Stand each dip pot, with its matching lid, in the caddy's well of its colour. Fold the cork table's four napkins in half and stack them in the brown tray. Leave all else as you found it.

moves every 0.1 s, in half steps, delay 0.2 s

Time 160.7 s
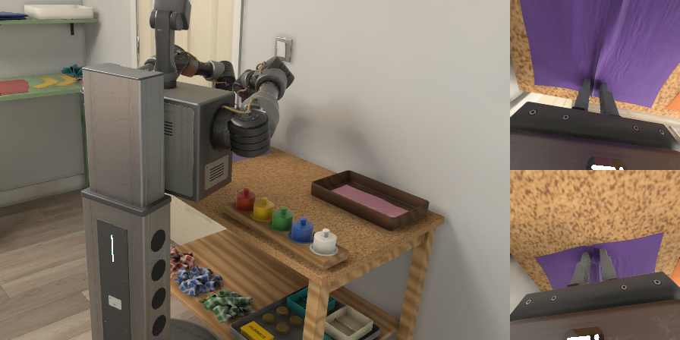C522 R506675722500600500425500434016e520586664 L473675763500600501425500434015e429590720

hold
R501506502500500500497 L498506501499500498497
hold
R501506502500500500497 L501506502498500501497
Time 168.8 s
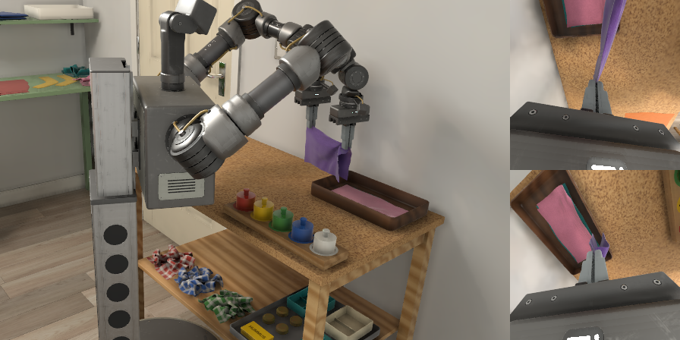C522 R576627616505600503410505457002e542547559 L554626663504600503410505457002e497546694

R563502497507492489500 L545500489508490488500
R567502496508490488500 L549500488508490488500
R568500498508488488500 L552500488508490488500
R571500498508490485500 L554500486508490485500
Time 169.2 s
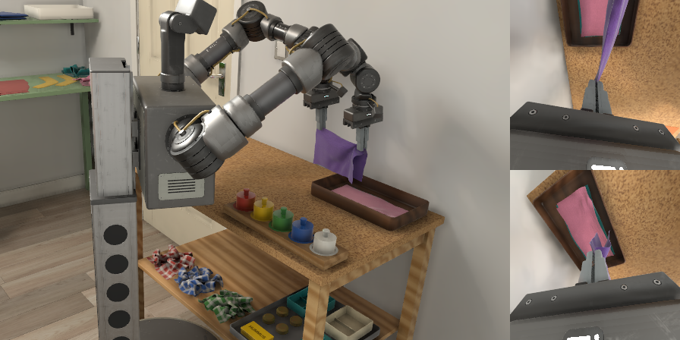C522 R588627616512599508413514452002e544549557 L562626661511599508414514452002e501547688

R571500498508490485500 L554500486508490485500
R571500498510490487500 L554500486508488485500
R568498498508488488500e522528492 L554500486510488487500
R568498498507488486500 L554500486510490487500
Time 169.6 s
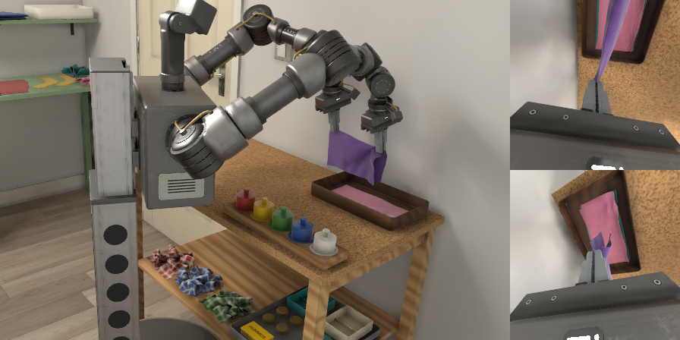C522 R602628615520597515419525447002e547552556 L573626658519597515419524447002e506548680

R566500498507490486500 L549502488508492488500
R561500499508492488500 L545502489505492488500e517512455
R551500499507492489500 L538504489507492489500
R541502500505492491500 L532504492507492489500
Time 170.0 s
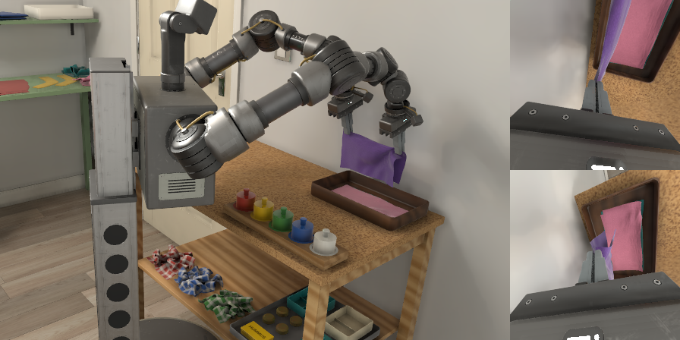C522 R616628615526594522426534442002e550557555 L584627655526594522426534443002e511552670

R534506500506494492500 L525508492505494491500
R527510501505496493500 L519512495502494493500
R521518501 L516520497502496496500
R516526500 L514526498
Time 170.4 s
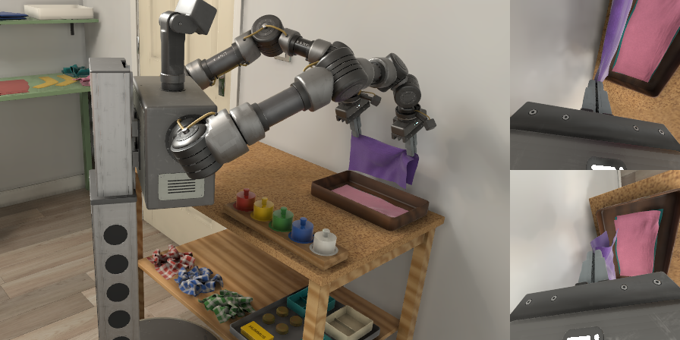C522 R624628615530591527431541440002e553561554 L590628654531591527431541440002e514554662

R508530501 L510530499
R503530500 L503532500
R500528500 L500528500
R500524500 L498526501
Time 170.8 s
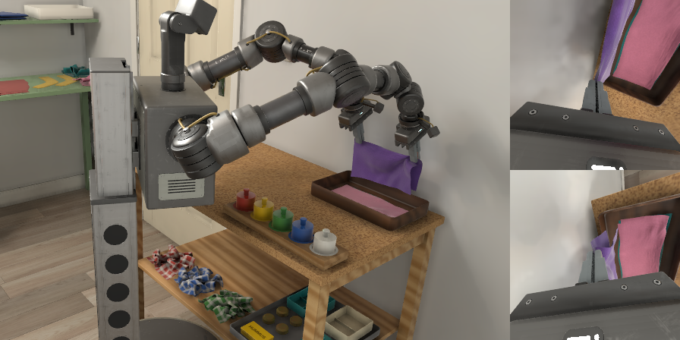C522 R627634615531591528432542440002e555565555 L593634653532591528432542440002e516558661

R500520500 L498520501
R500516500 L500516500
R500510500 L500508500
hold
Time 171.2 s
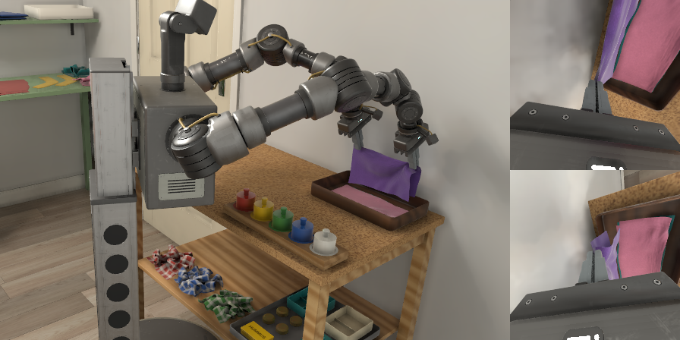C522 R627639615531591528432542440002e556567554 L593639653532591528432542440002e518561662

hold
hold
hold
hold
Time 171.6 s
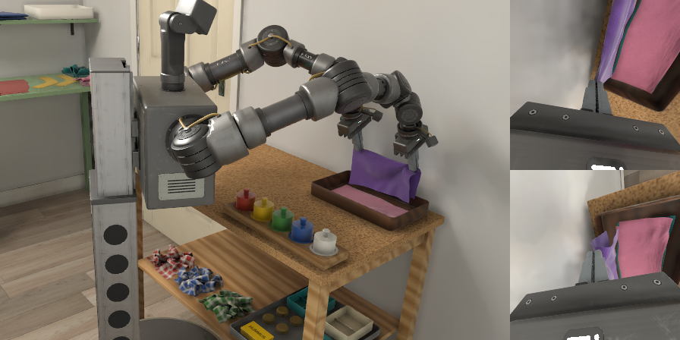C522 R627640615531591528432542440002e556568554 L593639653532591528432542440002e518562662

R499498498
hold
hold
hold
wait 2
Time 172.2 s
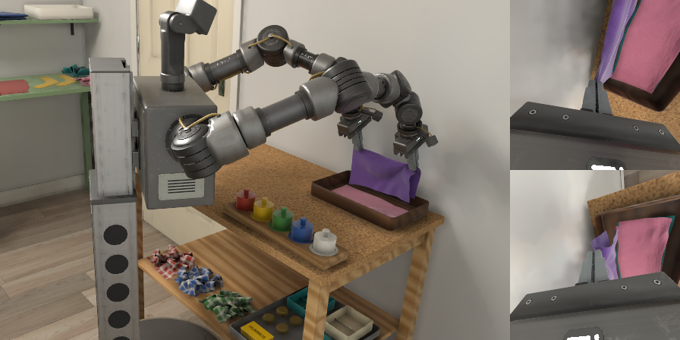C522 R627639615531591528432542440002e556568554 L593639653532591528432542440002e518562662

R503502500500498500500 L500504500500498500500
R505506503502496499500 L499506498500496500500
R507510505502494499500 L499510498501496502500
R507510505500494500500 L499510498501496502500
R505508506500496500500 L497508500500494500500
R504508507500496500500 L497508500502494499500
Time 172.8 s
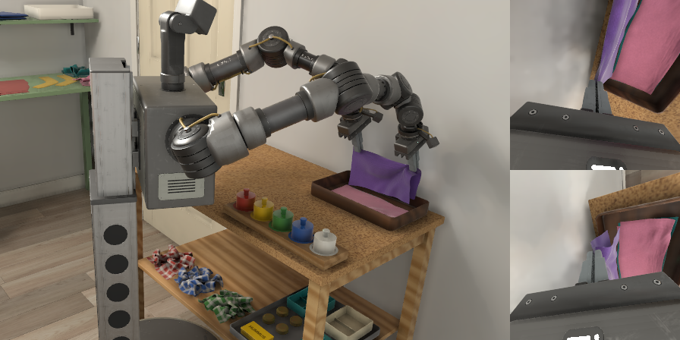C522 R628640615531590529434543438002e557569554 L593641653531591529433542438002e519563661

R502510506499494498500 L497508500502496499500
R503510503 L497510497500496500500
R499512496500498500500 L493512495
R492516491 L490516491
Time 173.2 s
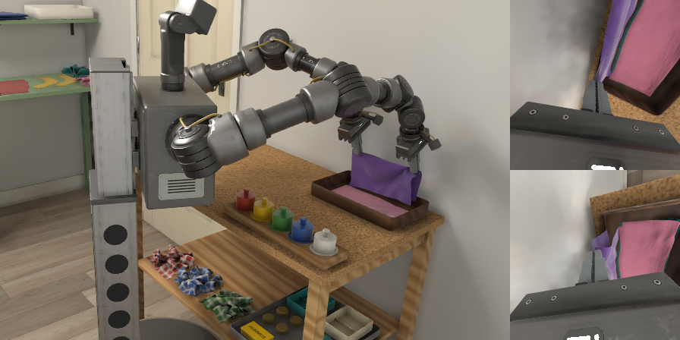C522 R629642616530591530436542436002e557571556 L592642653530590530436543437002e519564660

R487518487 L485518489
R484520487 L484520487
R486518486 L484520487
R484520487 L486520486
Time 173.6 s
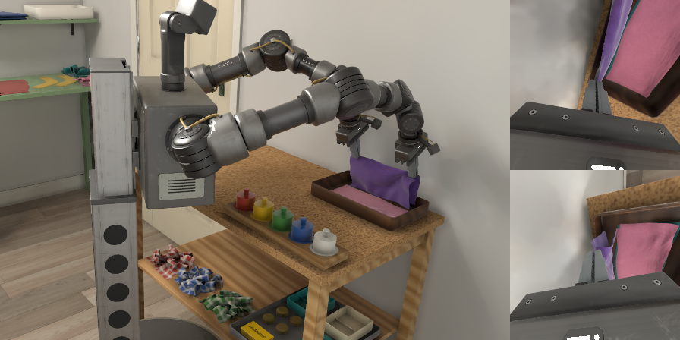C522 R628646615530591530437542435002e558572553 L591646651530591530436542436002e520565661

R483520483 L483520486
R479520481500502500500 L482520484500502500500e500500497
R478520479 L482522484
R476522481500502500500e507508465 L480522483501502502500
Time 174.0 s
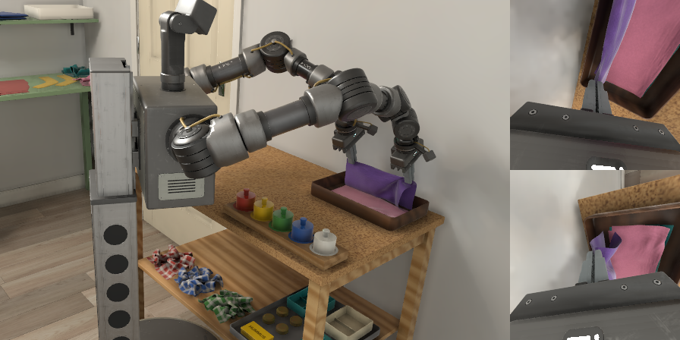C522 R624650612530591530437542435002e559571548 L588650649530591530436542436002e520566661

R478522479500502500500e512516464 L480522483500502500500
R478524479500502500500 L480524483500502500500
R478524479500502500500 L480524483500502500500
R478524479500502500500 L479522484500502500500
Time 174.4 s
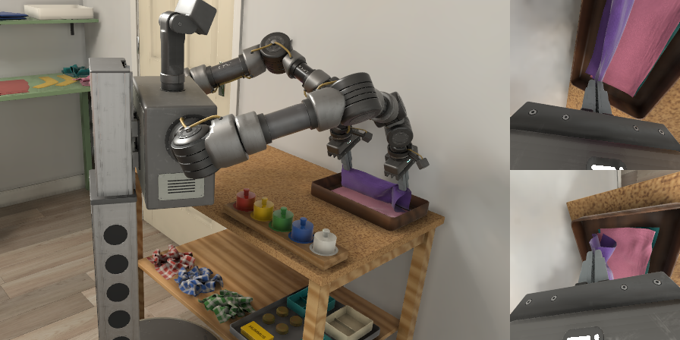C522 R620654608530590530436543437002e561573541 L584654645530591530435543437002e521567661

R478522479500502500500 L479520484500504500500
R478522479500504500500 L479522484
R478522479 L480524483
R478522479 L482522484500502500500
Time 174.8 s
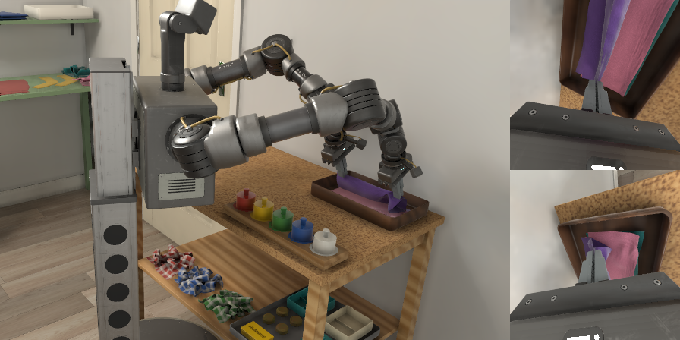C522 R615659604531590530435543438002e562574535 L580659642531591529434543438002e521569661

R478522479500502500500 L480522483
R478522479 L482520484500502500500
R480520483500502500500 L483520486
R483516486498502501500 L485516489500502500500
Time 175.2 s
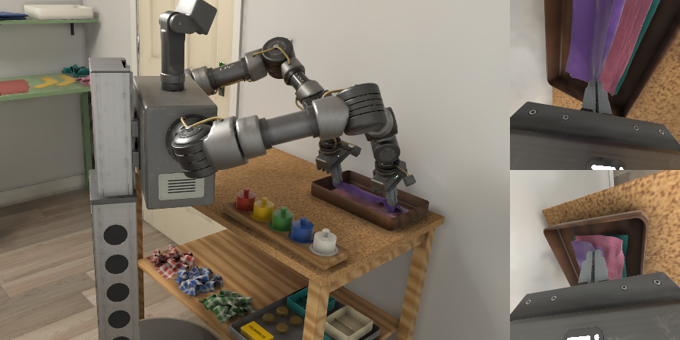C522 R611664600531590529434543439002e562575530 L576664638531591529433542439002e522571660

R488512489 L487514490
R490510491500502500500 L491510492
L495506497
hold
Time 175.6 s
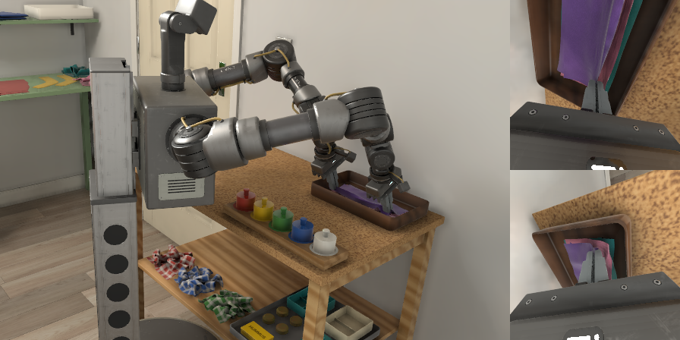C522 R607667597531591528433542439002e562576527 L573667635532591528432542440002e523573659

R500500500
hold
hold
R505494503 L504492505
R510488509 L510486509
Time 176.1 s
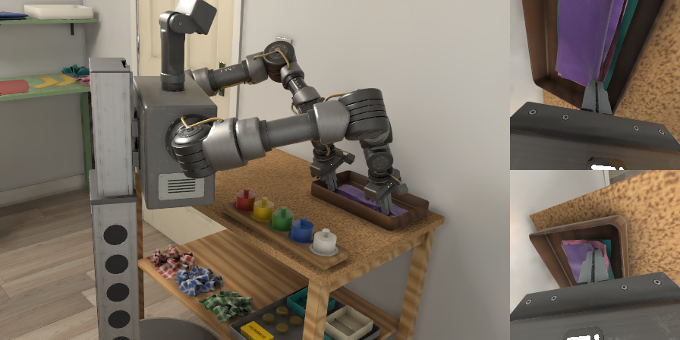C522 R607668596532590529432543440002e562577526 L572668635532591528432542440002e523573659

R516482516500498500500 L516480516501500502500
R518478519 L518478519
R522476521 L521474519501498502500e493482501
R525472521501500502500 L522470521
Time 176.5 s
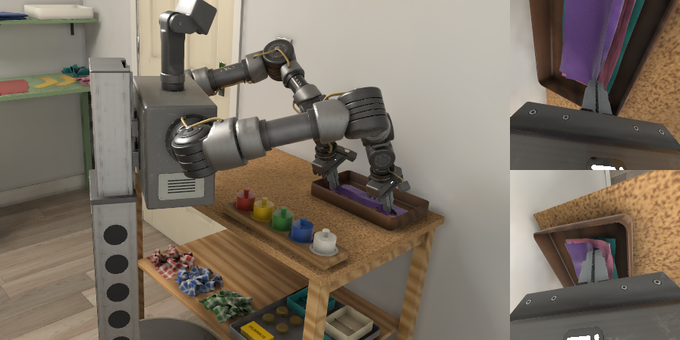C522 R608666598532590529433543440002e562576527 L574666637531591529432542440002e523572660

R528470524 L524466522
R526470525 L524468522
R526472525500498500500 L525468524501498502500
R526470525 L525468524
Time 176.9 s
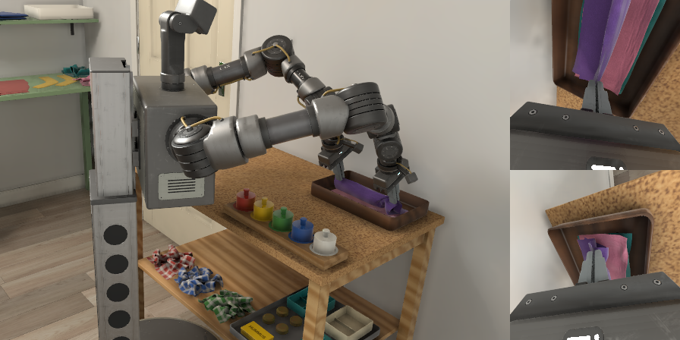C522 R613661602530591530432542440002e562575532 L579660641530591529432542440002e522569660

R528470524501498502500 L525468521503498500500
R526472522 L524468522
R525472524 L524468522
R526472525502500499500 L525468524501498502500
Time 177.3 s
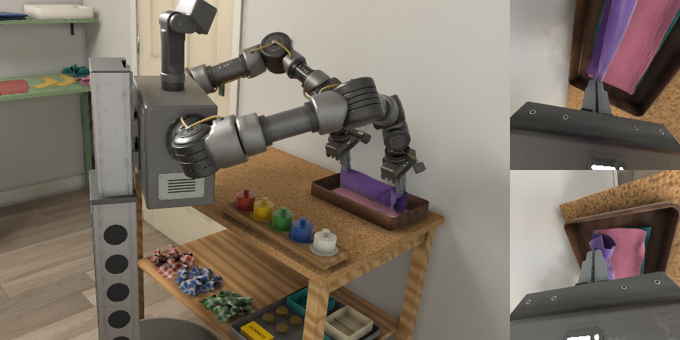C522 R619655607529591530433542439002e561574539 L584654645529591530432542439002e521567661

R526470525 L525468524
R526472522501498502500 L525468521
R524474519 L521472519
R521476519 L520474517503500500500
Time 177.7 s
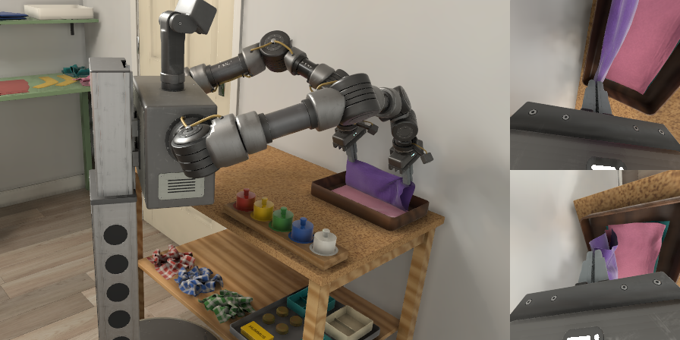C522 R624649612529590531433542439002e560573546 L589647650528591531433542439002e520565659

R517478517 L516478516
R513480513 L513480513
R510484509 L510484509
R509488508 L509488508
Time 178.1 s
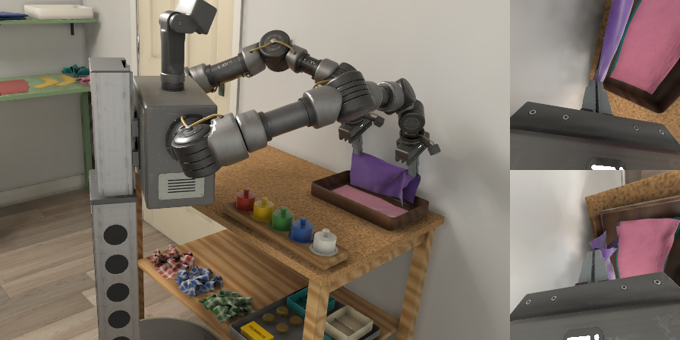C522 R629644616528591532433542439002e559574554 L593642654528591532433542439002e520565658

hold
R501498502 L501498502
hold
hold
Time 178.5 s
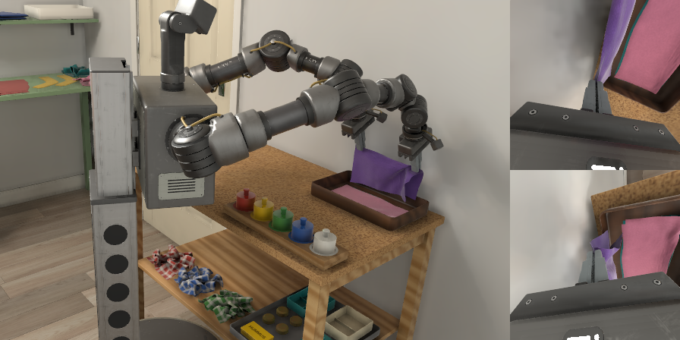C522 R630642618528591532433542439002e558574558 L595639655528590532433542439002e520565657

L498498501
hold
hold
hold
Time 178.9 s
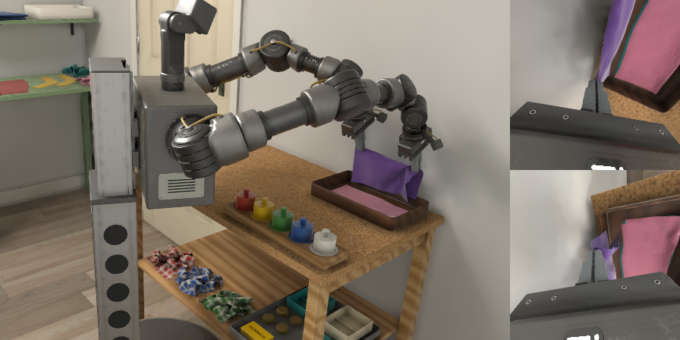C522 R630642618528591532433542439002e558574558 L595639655528590532433542439002e520565657

hold
hold
hold
hold
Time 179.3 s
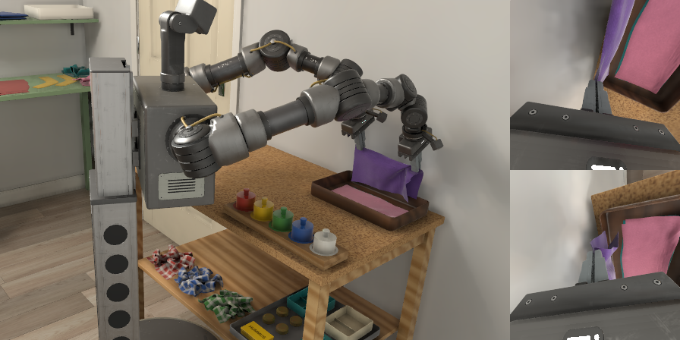C522 R630642618528591532433542439002e558574558 L595639655528590532433542439002e520565657

hold
hold
hold
hold
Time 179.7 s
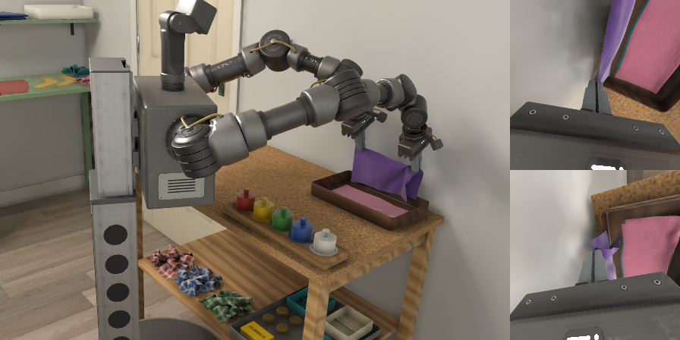C522 R630642618528591532433542439002e558574558 L595639655528590532433542439002e520565657

hold
R500500500500498500500 L497502497500496500500
R500502500501494502500 L493502495500494500500
R502504499501494502500 L491504492500494500500
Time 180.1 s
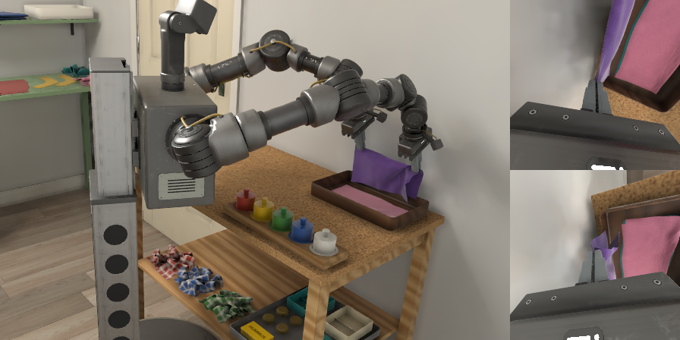C522 R630642618528591532433542439002e558574558 L595639655528590532433542439002e520565657

R502506499500494500500 L491502492500494500500
R500504500500494500500 L491504492500494500500
R498504501500494500500 L492504494500492500500
R500504500500494500500 L492504494500492500500
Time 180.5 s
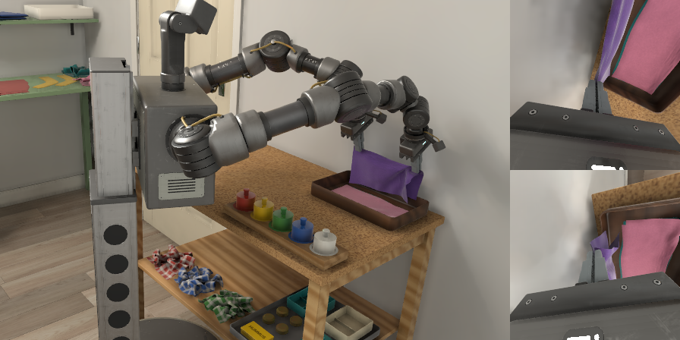C522 R631642618526591533436542436002e558575558 L593640654527590533436542436002e520565656

R500506500501494502500 L491502492501494502500
R500504500501494502500 L491504492501494502500
R500504500500494500500 L492504494500494500500
R499506498 L493508495
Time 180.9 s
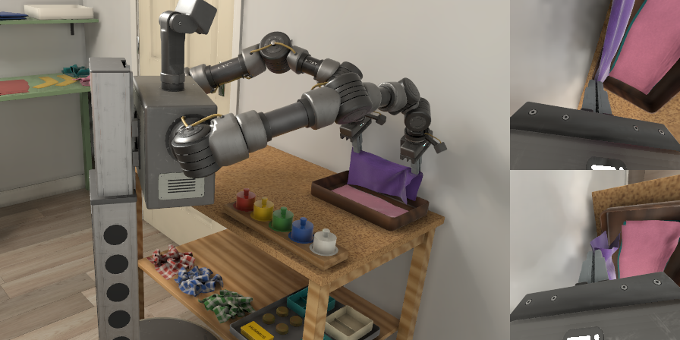C522 R630644618524591535438542433002e559576558 L592641652525590535438542434002e520566654

R496508498499498498500 L493512495499498498500
R497510497499498496500 L493516495497498497500e499498508
R497510497 L496516495497498497500
R496512495497500497500 L495518497
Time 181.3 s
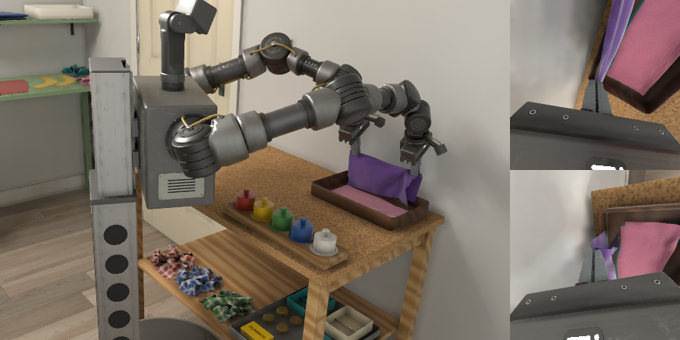C522 R630645618523591535440542432002e559576557 L590643651524591535440542432002e521566654

R497512497497500497500 L495518497497498500500
R496512498 L495518497497498497500
R495512497497498497500 L495518497
R492512491497500497500 L492516494499502498500
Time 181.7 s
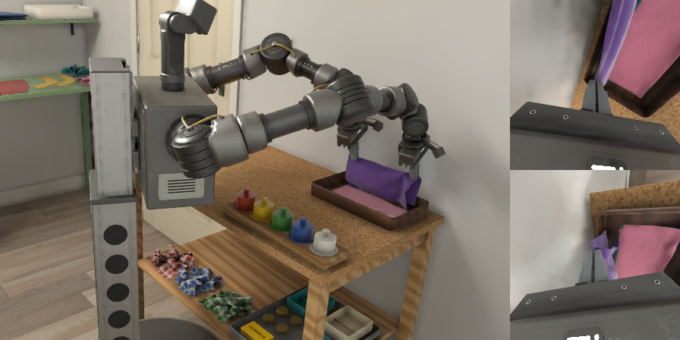C522 R630648617525590534442543431002e559576555 L589646650525591533442542430002e521567656

R490512488499502498500 L491514492
R484512484500506500500 L488514492499504498500
R482512484499506498500 L485516489499504498500
R482510481499506498500 L487514490499504498500
